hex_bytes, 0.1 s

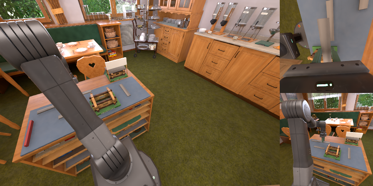R -440 480 482, 10 98 -17, -51 20 83, 31. Base. Camera 1402, 0 70 72, 100 0 0

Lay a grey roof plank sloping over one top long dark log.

6FB8327908467F5803CF5800800800
